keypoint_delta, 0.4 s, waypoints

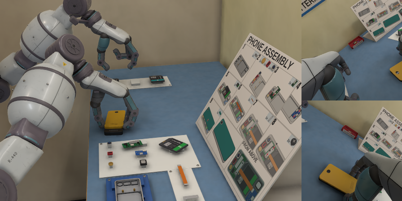R -127 503 1013, 0 100 -1, 100 0 -2, 52, tips 21 21 153, 30 93 155, 6 94 154. L -126 411 1252, 3 100 0, -100 3 1, 38, tips 22 -18 144, 23 -98 145, 9 -54 93. Base. Camera 527, -1 40 92, 100 4 0

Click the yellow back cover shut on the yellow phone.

R500502497515501504486501504t501506499i500495499m500498500 L500500500t500500500i500500500m500500500 B500500500
